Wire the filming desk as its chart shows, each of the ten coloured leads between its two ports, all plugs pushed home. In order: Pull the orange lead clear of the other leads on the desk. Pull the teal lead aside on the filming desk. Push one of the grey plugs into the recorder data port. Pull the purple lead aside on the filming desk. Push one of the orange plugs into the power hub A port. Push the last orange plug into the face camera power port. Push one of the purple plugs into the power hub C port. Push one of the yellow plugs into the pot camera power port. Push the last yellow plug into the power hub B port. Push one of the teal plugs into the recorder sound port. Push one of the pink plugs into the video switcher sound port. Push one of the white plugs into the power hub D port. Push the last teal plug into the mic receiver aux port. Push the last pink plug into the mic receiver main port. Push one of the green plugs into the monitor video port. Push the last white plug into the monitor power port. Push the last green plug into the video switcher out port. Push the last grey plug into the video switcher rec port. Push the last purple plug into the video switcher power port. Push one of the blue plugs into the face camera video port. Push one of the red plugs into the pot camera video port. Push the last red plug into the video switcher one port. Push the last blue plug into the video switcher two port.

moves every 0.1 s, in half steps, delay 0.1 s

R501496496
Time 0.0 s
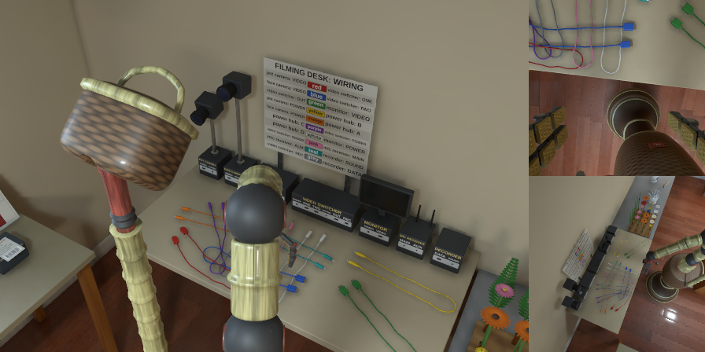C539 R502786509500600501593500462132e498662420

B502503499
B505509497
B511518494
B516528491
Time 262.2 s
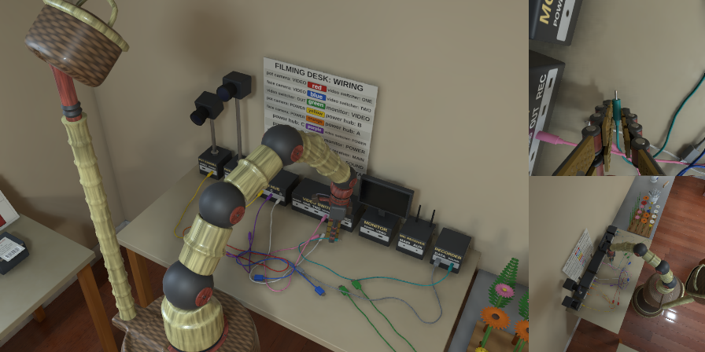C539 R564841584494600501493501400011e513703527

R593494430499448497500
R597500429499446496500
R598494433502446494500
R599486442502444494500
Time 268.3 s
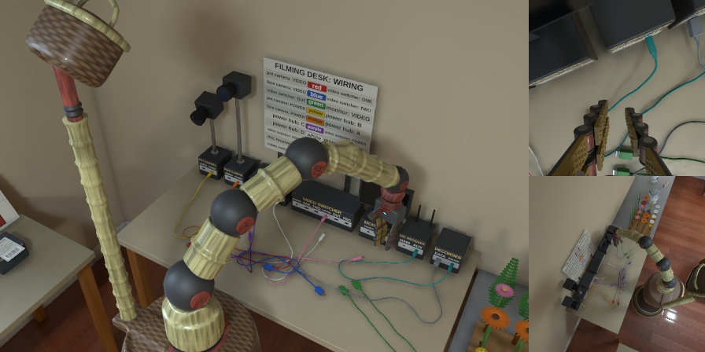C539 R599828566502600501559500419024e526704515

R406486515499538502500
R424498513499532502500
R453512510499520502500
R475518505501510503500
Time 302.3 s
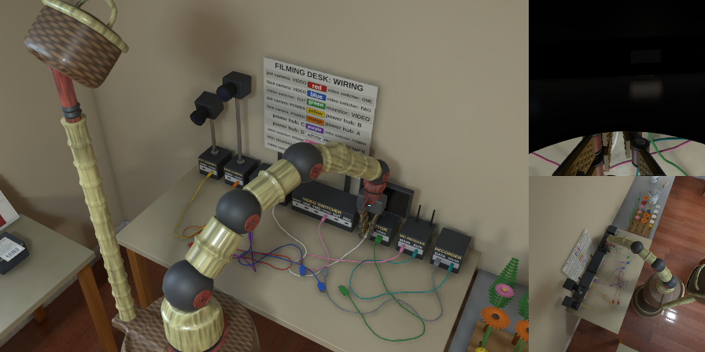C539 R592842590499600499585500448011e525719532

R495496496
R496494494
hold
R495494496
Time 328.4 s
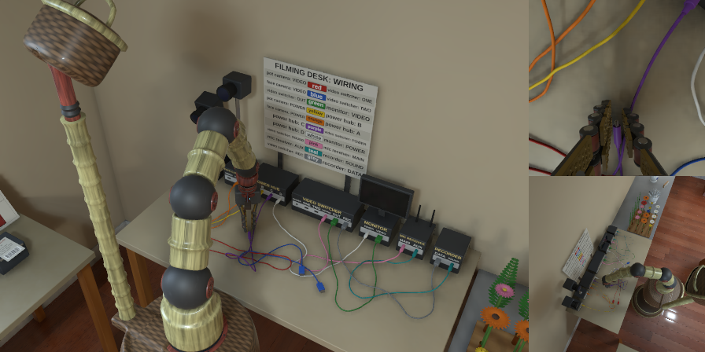C539 R485850609500600500600500507015e470699544

R502502475
R502498469
R503496472
R502496473
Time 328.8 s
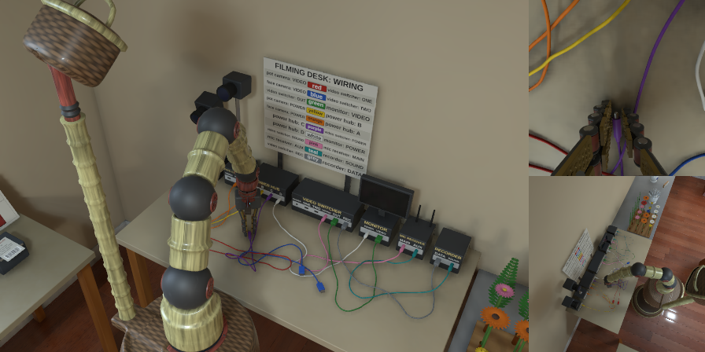C539 R486851604500600501600499507015e470698542

R502496473
R502496473
R502498475
R501496484
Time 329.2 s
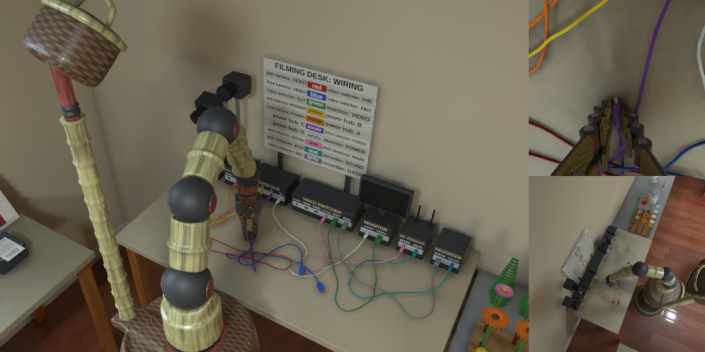C539 R486851599500600501600500507015e471696540

hold
hold
hold
R503498499500496500500
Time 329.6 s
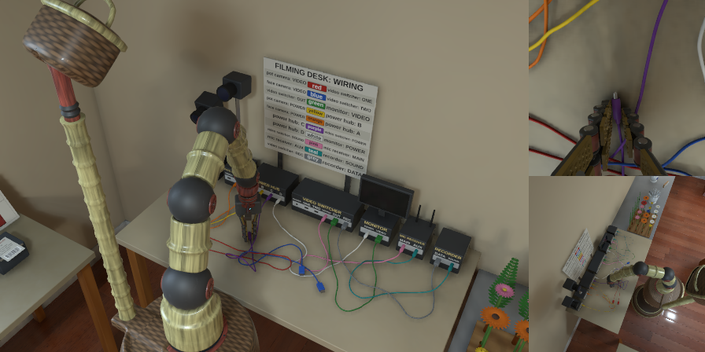C539 R486851598500600501600500507015e471696540

R503496499500492500485
R501496498500494500500
hold
hold
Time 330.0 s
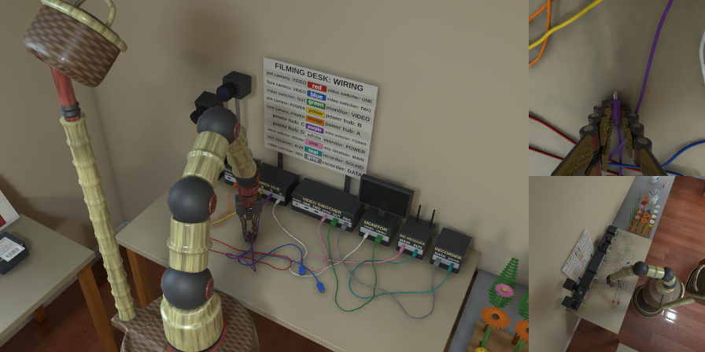C539 R486851598501600500599499511014e471696540

hold
hold
hold
hold
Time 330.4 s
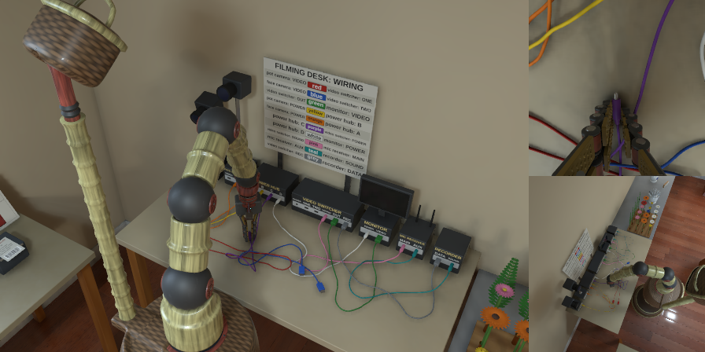C539 R486851598501600500599499511011e471696540

hold
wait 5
R501474496
R503448497
R511426504502504501500
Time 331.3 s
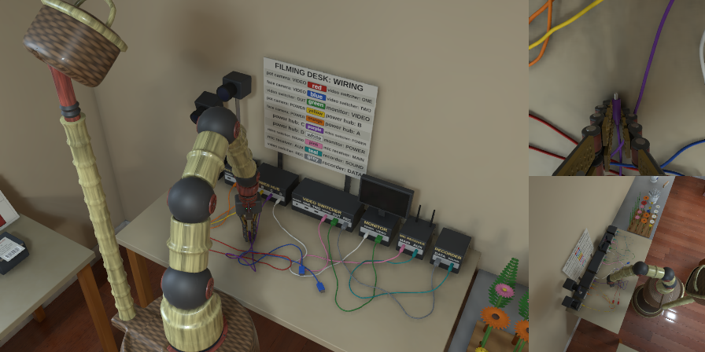C539 R486848598501600501599499511011e470692537

R525420513500514500500
R555440531497530501500
R581468548499542502500
R596494555500548500500
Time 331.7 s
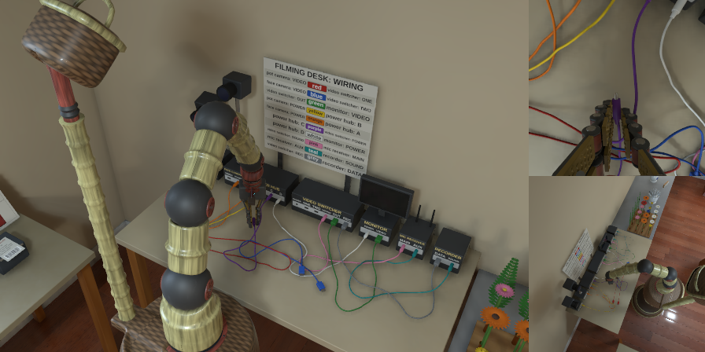C539 R495834603500600501600500495011e475689535

R598504555501550498500
R592508553501548498500
R584512553503542499500
R568520548503530497500
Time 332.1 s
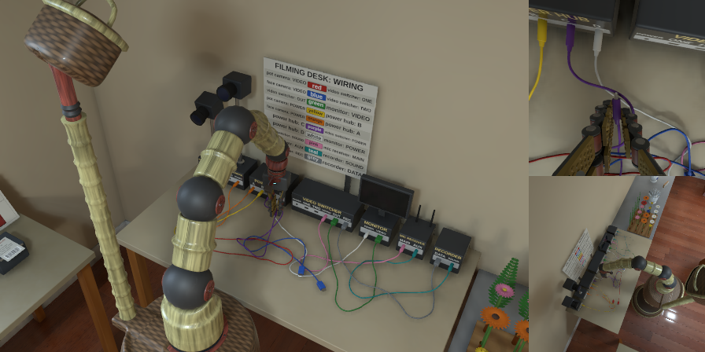C539 R516835616500600500591500459011e485699543

R549526542503518497500
R529526533503508499500
R518520523503504499500
R509510511
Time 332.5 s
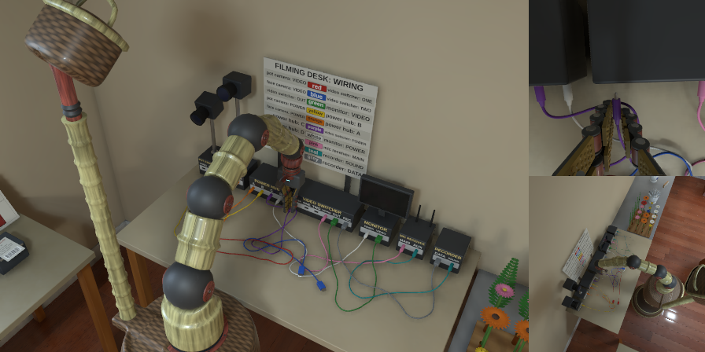C539 R525841625500600501586500448011e490708548

R504500501
hold
hold
hold
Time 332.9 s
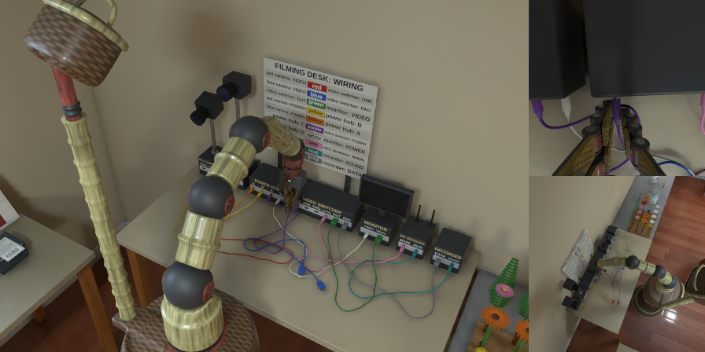C539 R526842626501600502585500448011e490709549

R504498501
R505498504498500499500
R504496506
R504496506
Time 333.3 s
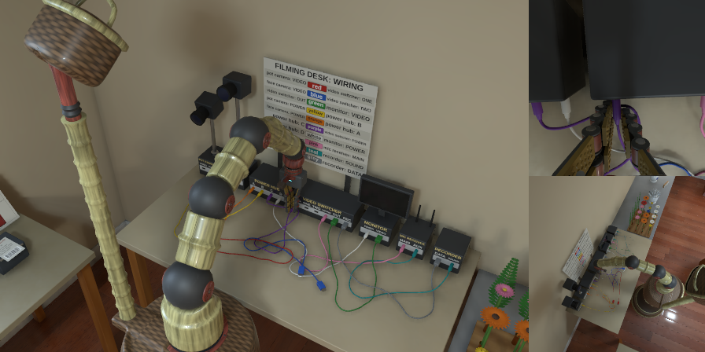C539 R527842627501600501585500448011e491710550

R506496506
R509498511
R511498516
R513498517
